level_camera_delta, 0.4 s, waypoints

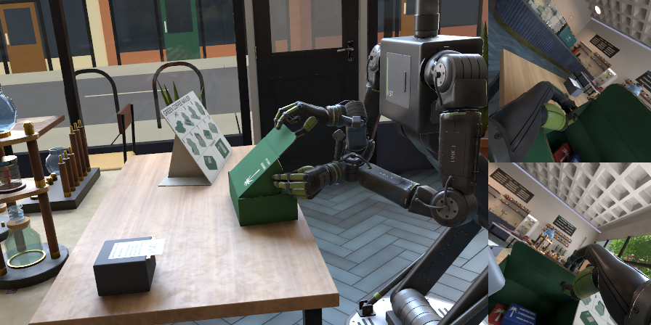R 91 331 1360, -82 56 -12, -56 -83 -7, 28, tips 15 25 124, 24 68 125, 6 68 125, -10 41 66, -21 39 60. L 60 429 1219, -98 7 16, 16 3 99, 0, tips 16 -38 125, 25 -52 126, 7 -52 125, -10 -43 56, -22 -42 51. Base. Camera 1329, -2 29 96, 100 7 0

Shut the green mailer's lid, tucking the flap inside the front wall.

R499500499500500500491t500505500i500496500m500496500r500500500l500500500 L500504501500501499500t498479492i496511496m500504498r500500500l501501501 B500500500
